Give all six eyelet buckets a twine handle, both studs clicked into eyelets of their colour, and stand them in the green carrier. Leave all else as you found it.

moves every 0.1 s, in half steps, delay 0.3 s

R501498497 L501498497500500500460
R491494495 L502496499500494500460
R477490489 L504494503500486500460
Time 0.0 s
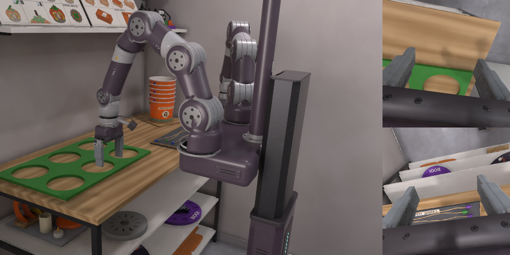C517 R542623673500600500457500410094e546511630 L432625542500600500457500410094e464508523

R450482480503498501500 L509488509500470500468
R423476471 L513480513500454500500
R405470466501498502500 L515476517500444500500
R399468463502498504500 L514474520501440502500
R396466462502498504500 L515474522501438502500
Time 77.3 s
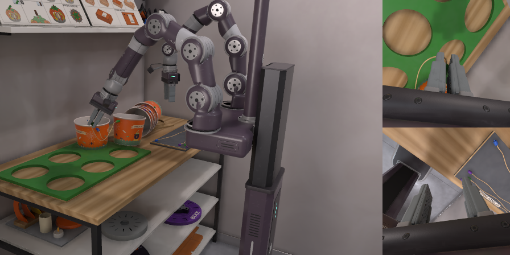C517 R476590656503600500460501592050e525489642 L403610596453588500412453500010e471508572

R504478498e499478498 Le497494504
R504482498e497482499 Le496494504
R502486499e496484500 Le496494504
R502490499e492486502 Le497496504
hold
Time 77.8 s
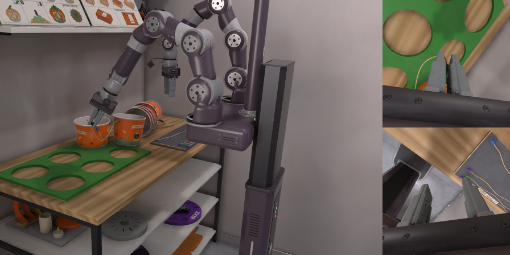C517 R476585655503600500460501592050e525484642 L402610596453588500412453500010e470507573

hold
hold
hold
hold
R487504504
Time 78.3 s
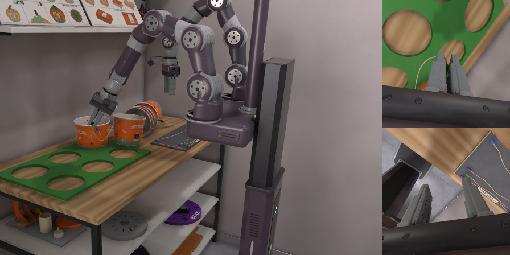C517 R476584655503600500460501592050e524481642 L403610596453588500412453500010e469506573

R469512509
R445524516
R425532524
R413534527
R409536527
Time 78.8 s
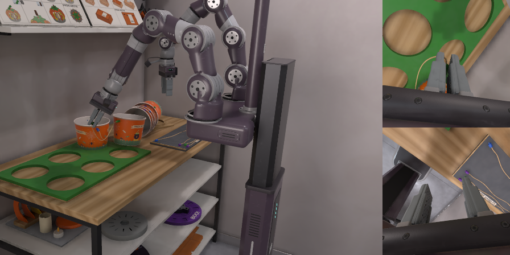C517 R471586657503600500460501592050e521482643 L403610595453588500412453500010e469506573

R409538527
R410538526
R415538526
R425542524
R448546517
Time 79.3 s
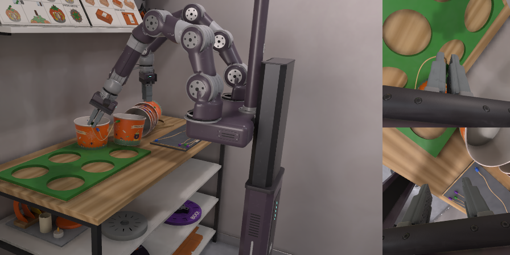C517 R446596664504600500460501592050e500495649 L402610596453588500412453500010e469506573

R475548508
R492540502
R500526500
R502512499
hold
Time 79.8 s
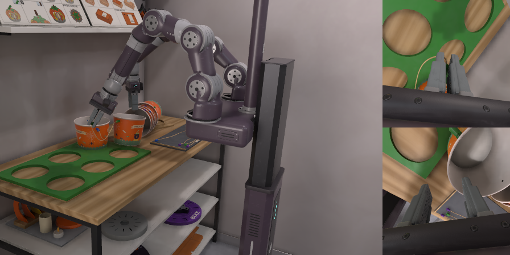C517 R431608669504600500460501592050e485511653 L402610596453588500412453500010e469506573

hold
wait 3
R501496497
hold
hold
hold
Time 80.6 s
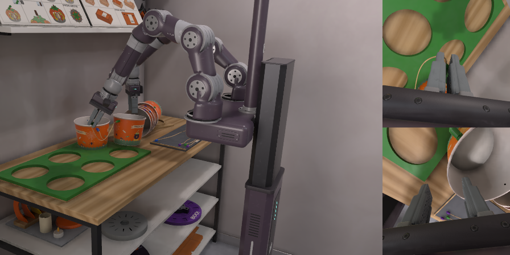C517 R431611668503600500460501592050e484513654 L402610596453588500412453500010e469506573

R504508503501498502486
R504518504
R507530505
R507538505
R506542504
R504540503
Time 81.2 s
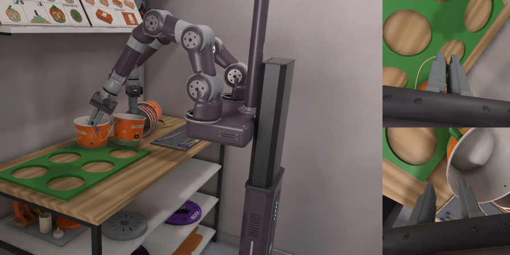C517 R431613669502600501459500591036e484514654 L403610595453588500412453500010e469506573

R503534501
R504524500
R504510498
R504502498
hold
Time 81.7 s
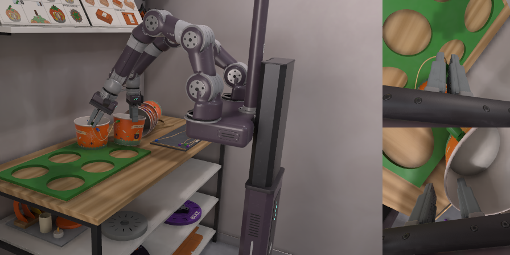C517 R432624670502600501459500591036e481521655 L402610596453588500412453500010e469506573

hold
R502498499502500499497
hold
R502498499500502500497
hold
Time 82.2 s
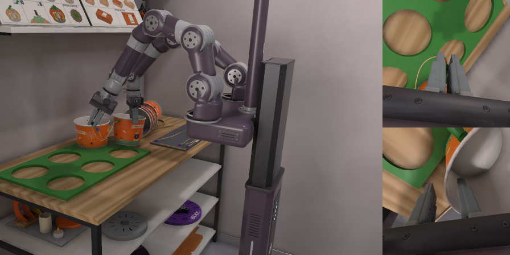C517 R432625670502600501459500591036e481521655 L402610595453588500412453500010e469506573

R503498501500500500497
hold
R502498499500500500497
hold
R502498499500500500497
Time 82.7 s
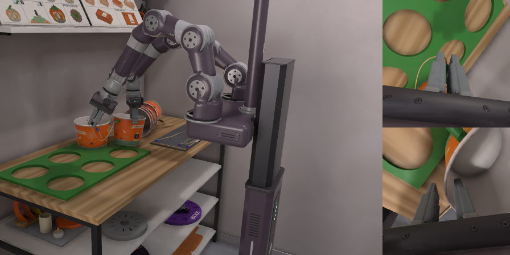C517 R432625670503600501460500591026e480522655 L402610596453588500412453500010e469506573

hold
R502498499501500502497
hold
R502498499500500500497
hold
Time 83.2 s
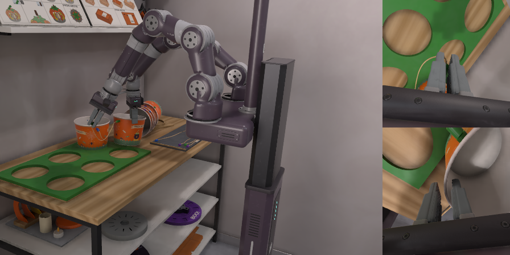C517 R432625670502600502460500591017e480522655 L402610596453588500412453500010e469506573

R502498499500500500497
hold
R503498501500500500497
hold
R502498499500500500497
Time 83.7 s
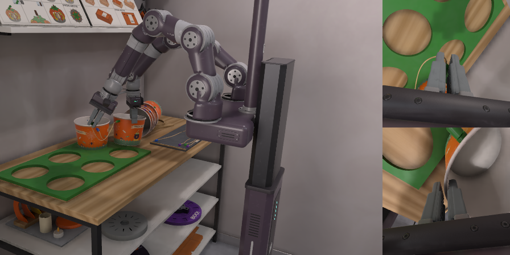C517 R432625670502600502460500591011e480522655 L402610596453588500412453500010e469506573

hold
hold
hold
R504494498502498499500
R506488499505494497507 L503498501
R510478497513490494500 L504498500
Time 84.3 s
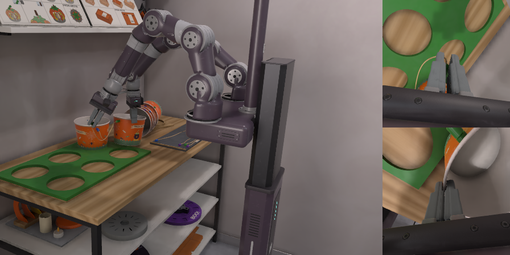C517 R432625670503600502460499592005e480522655 L402610595453588500412453500010e469506573

R515472495519486493500 L506498499
R520470495517478494500 L507498501
R524474495513470494500 L508498503
R530480497507460496500 L511496504501502502500
R534484497502454499500 L511496504
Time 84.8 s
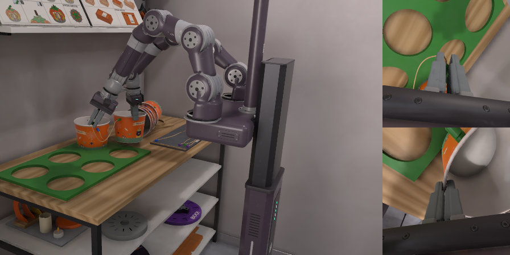C517 R434620669506599512451492587005e481518652 L403610596453588500412453500010e470506573

R534486497500452500500 L513498505
R530490498500450500500 L513498505
R528494502500450500500 L512498505
R524496504500452500500 L511498504
R522498505500452500500 L513498503500502500500
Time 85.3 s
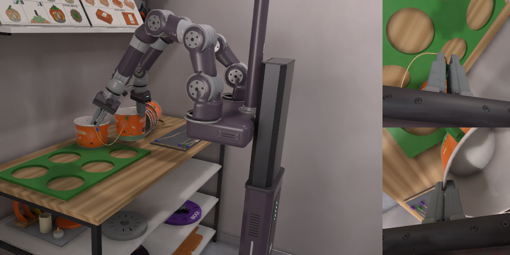C517 R442616669501598519420489560005e487509649 L405610597453588501412453500010e471506573

R519498506500452500500 L513498503
R514498506502452499500 L513498503
R510498506502452499500 L513498505
R505498506500452500500 L512498505
R502498508500450500500 L511498504500502500500
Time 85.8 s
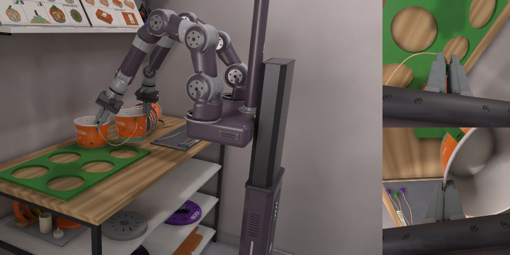C517 R447616670492598517402489517005e492504650 L408609598453588501412453501010e473505573

R500498509500450500500 L513498503
R497498508500452500500 L513498503
R490498507501450502500 L513500503
R485498505501450502500 L511498504
R482498504500450500500 L512498505500502500500
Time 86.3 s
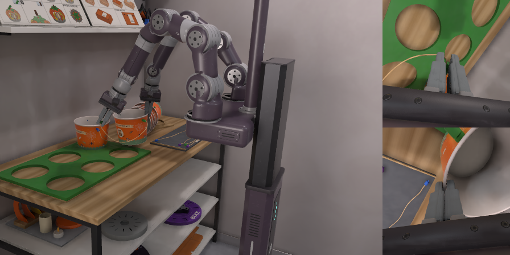C517 R448616672485598511406490467005e494503654 L411609599453588502412453502010e476505573

R481498503500450500500 L513498503
R478498500501450502500 L513498503
R474498497501450502500 L513498503
R471498496500450500500 L511498504
R468498494500450500500 L511498504500502500500
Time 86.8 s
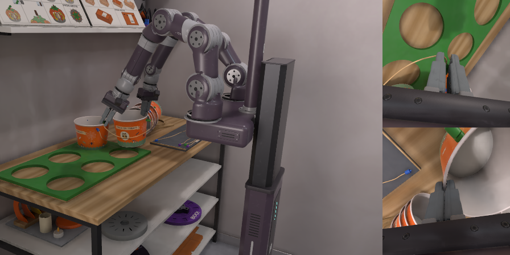C517 R443616673481598504429490431005e493504656 L414609600453588502412453503010e477505573

R465498493501450502500 L511498504
R466498490501450502500 L513498503
R464500486500450500500 L513498503
R463500483500450500500 L513498503
R461502479501450502500 L511498504500502500500
